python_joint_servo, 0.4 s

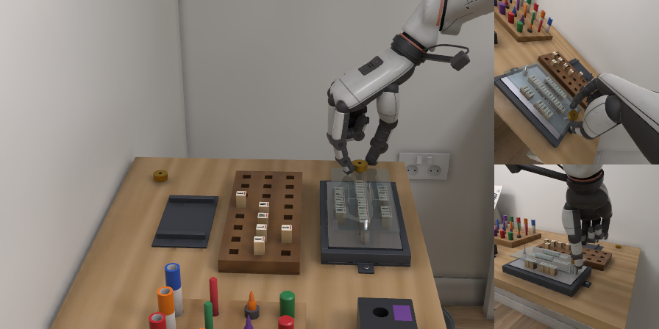R joints 80 8 107 23 71 -114, 276 -469 78, 1 -1 -100, 99 -11 1, 14, tips 10 42 177, 33 90 179, 9 63 101, -14 59 91, -30 57 82. Torso joints 365. Base. Camera 781 586 642, -25 -86 -44, -96 28 -2
arm.servo_j([1.405, 0.148, 1.866, 0.395, 1.235, -1.998])
arm.gripper.move(0.014)
arm.move_thumb(0.010, 0.042, 0.177)
arm.move_index(0.033, 0.090, 0.179)
arm.move_middle(0.009, 0.063, 0.101)
arm.move_ring(-0.014, 0.059, 0.091)
arm.move_little(-0.030, 0.057, 0.082)
torso.move(0.365)
base.move(0.000, 0.000, 0.000)

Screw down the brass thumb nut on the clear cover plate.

arm.gripper.move(0.000)
arm.move_thumb(0.007, 0.057, 0.177)
arm.move_index(0.036, 0.076, 0.177)
arm.move_middle(0.009, 0.063, 0.100)
arm.move_ring(-0.014, 0.058, 0.090)
